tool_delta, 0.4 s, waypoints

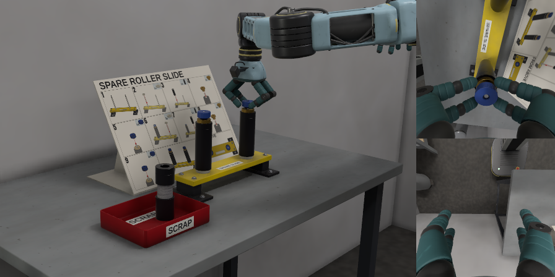R 587 207 1854, 0 100 0, -67 0 -74, 112, tips 19 -66 131, 19 66 131, -19 66 131, -19 -66 131. L 112 341 1527, 0 100 0, -84 0 54, 22, tips 19 19 109, 19 -19 109, -19 -19 109, -19 19 109. Base. Camera 523, 0 27 96, 100 -2 0

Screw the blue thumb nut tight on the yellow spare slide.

R500500500500500500500 L500500499500499374494t500495500i500505500m500505500r500495500 B500500500
